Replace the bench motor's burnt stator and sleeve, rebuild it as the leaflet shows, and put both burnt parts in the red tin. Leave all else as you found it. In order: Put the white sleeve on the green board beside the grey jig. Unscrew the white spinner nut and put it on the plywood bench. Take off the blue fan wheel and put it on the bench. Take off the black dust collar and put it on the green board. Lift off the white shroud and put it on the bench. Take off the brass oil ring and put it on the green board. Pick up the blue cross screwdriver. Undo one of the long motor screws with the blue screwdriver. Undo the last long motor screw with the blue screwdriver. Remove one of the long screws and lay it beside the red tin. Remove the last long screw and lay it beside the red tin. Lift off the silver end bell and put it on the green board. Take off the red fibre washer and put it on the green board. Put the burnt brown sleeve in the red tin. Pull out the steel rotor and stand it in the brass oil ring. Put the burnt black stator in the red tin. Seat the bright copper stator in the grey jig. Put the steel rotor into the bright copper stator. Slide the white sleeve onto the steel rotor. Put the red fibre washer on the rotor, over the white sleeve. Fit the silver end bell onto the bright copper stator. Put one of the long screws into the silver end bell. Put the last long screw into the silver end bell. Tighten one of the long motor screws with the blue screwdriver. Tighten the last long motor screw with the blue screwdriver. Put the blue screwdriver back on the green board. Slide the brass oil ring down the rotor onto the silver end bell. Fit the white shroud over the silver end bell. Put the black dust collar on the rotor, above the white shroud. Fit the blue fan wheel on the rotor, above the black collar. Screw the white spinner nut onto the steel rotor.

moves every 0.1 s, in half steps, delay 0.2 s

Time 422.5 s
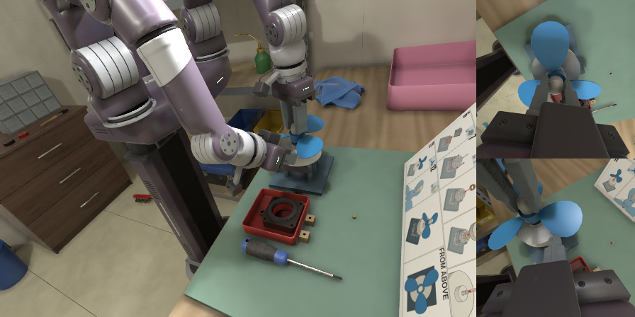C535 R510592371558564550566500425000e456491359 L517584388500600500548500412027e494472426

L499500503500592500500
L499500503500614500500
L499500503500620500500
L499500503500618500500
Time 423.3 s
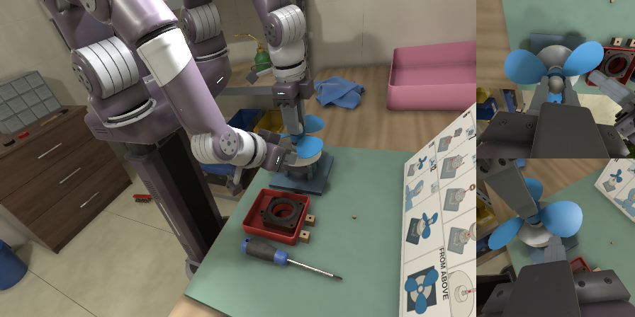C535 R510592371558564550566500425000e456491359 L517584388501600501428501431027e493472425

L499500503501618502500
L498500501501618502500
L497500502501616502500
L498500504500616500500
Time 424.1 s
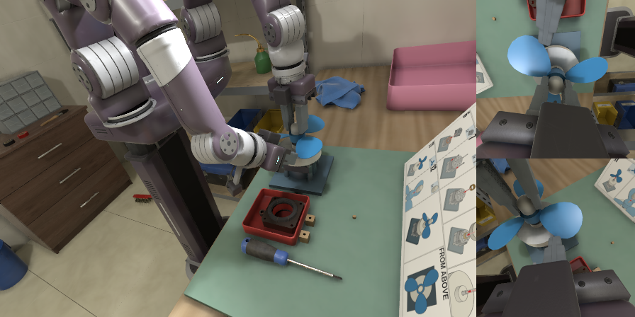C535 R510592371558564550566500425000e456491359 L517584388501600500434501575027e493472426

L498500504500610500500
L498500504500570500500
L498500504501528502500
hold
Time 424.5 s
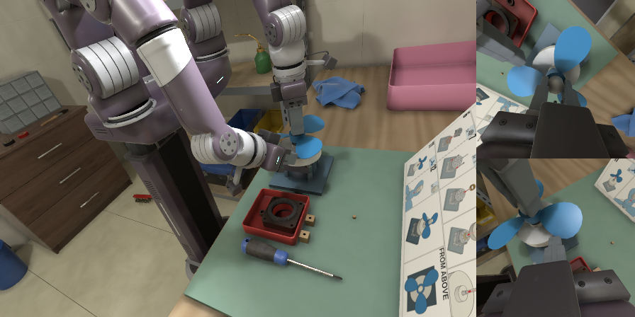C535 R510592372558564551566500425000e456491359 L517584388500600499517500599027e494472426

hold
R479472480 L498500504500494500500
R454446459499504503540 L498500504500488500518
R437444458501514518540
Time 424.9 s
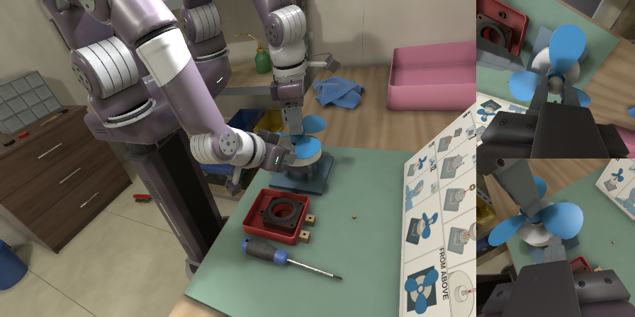C535 R509592371557564551566500425000e455489359 L517584388500600500522500598027e494472426

R434456464503524537540
R433470471503538554513e478420515 Le498500501
R432478477500550562500 L501492502
R430480478497558564500 L501468502
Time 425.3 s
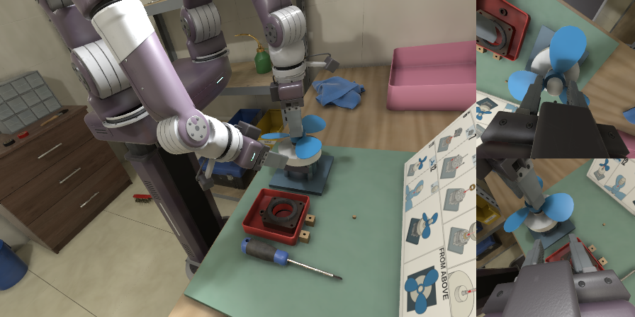C535 R496581362552573544555511417050e446475360 L516584388500600500517500599045e494473426

R428480479493562564500 L498444504500492500500
R428478479487564558500 L497438506499464498500
R430478478484566553500 L498446513500434500500
R437480478482560545500 L498464522500428500500
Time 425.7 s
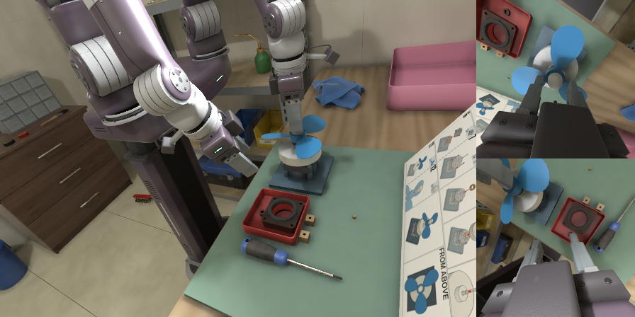C535 R484578357532591527514523404050e445463364 L517578388500600500515500599045e492469428

R446482482481552536500 L498478529500434500500
R455486486482544529500e504480516 L496486534500438500500
R471492493488528519500e499494514 L494492547501430502500e494482526
Re501500506 L494496559501420502500e495482528
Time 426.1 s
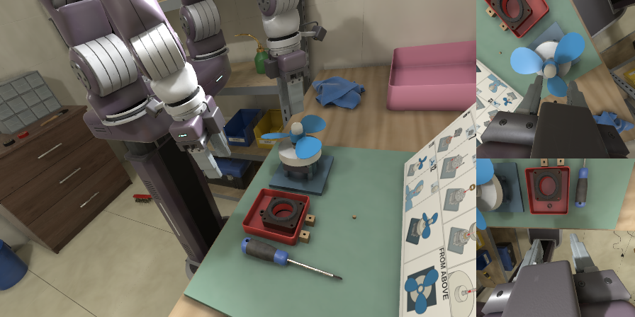C535 R471573352508600506466508406050e446452367 L516570392500600499468501595045e490463434

L494498563502416499500e494482531
L493502566502416499500e493484532
L493500566501414502500e494484533
L493500566501414502500e494486533
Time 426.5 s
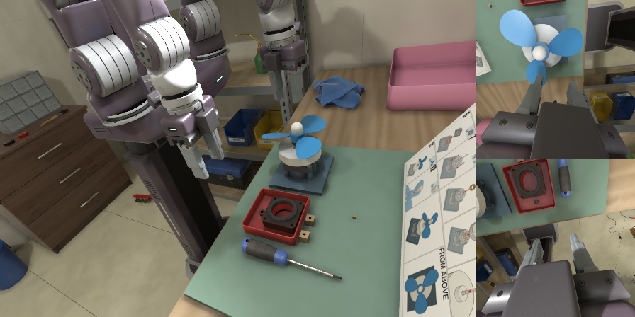C535 R467572351500600500455500411050e446451369 L516569403500600499422501563045e488459440

L495500565502414499500e493488532
L493500566502414499500e491488533
L493500566500414500500e491490533
L493500564501416502500e493490532
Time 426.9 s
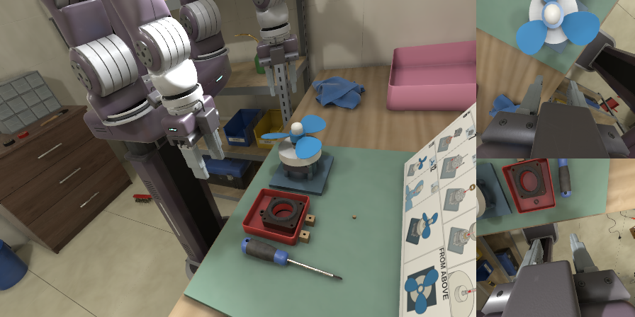C535 R467572351500600500455500411050e446451369 L514570418500600500400500497045e486455450

L494500563503414501500e492492530
Re497500502 L494500563502414499500e493490529
Re495502503 L494500563502414499500e499486526
Re495502503 L494498559500424500500e500486521
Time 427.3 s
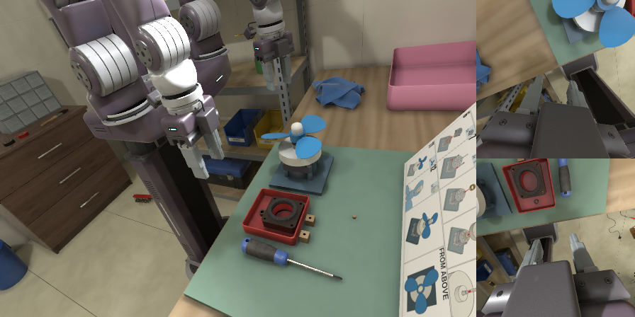C535 R467572351500600500455500411050e446451369 L513570429500600500416500445045e485454455

L497500536501454502500e499494514
L498500513503484501500e501500502
hold
hold
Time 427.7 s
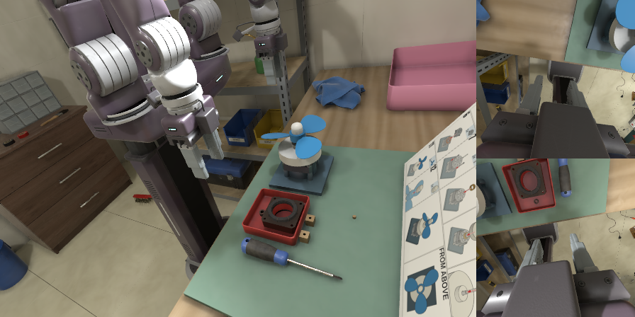C535 R467573352500600500455500411050e446451369 L513570440500600499454499411045e484452460

hold
L501498502
hold
hold
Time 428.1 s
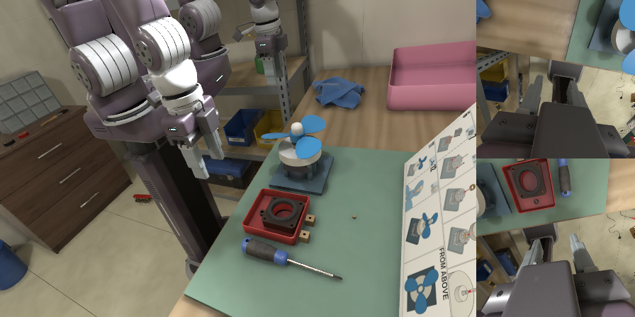C535 R467573351500600500455500411050e446451369 L512570440500600501455500411045e485452459

L499500503
hold
hold
hold
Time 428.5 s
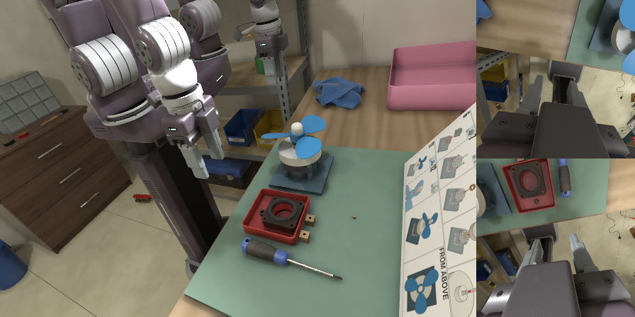C535 R467572351500600500455500411050e446451369 L513570441500600501455500411045e485452459

hold
hold
hold
hold
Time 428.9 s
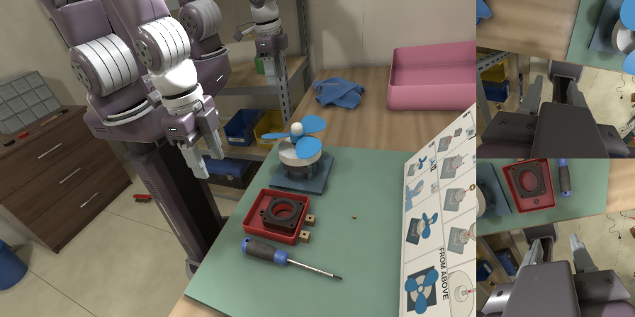C535 R467572351500600500455500411050e446451369 L513570441500600501455500411045e485452459

done
